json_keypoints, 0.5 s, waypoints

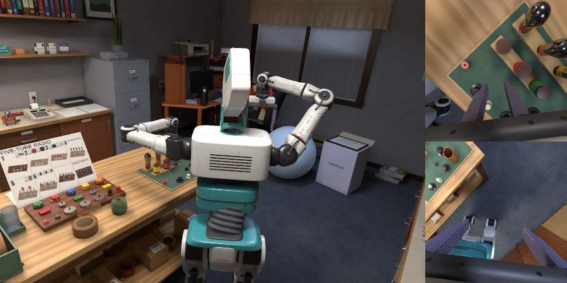R 341 -150 406, 0 0 -100, 0 -100 0, 128. L 467 335 109, 0 0 -100, 94 34 0, 38. Base. Camera -1086 44 884, 93 3 -37, 5 -100 5
{"right": {"points": [341.1, -149.7, 526.4, 341.2, -75.8, 406.4, 341.3, -223.8, 406.5]}, "left": {"points": [467.2, 335.6, 229.0, 494.1, 345.4, 108.9, 439.1, 325.6, 109.2]}, "base": [0.0, 0.0, 0.000]}

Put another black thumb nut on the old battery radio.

{"right": {"points": [340.9, -149.6, 525.9, 341.0, -75.5, 405.9, 341.0, -223.5, 405.9]}, "left": {"points": [541.9, 260.3, 211.5, 568.3, 273.6, 91.5, 516.2, 247.0, 91.4]}}
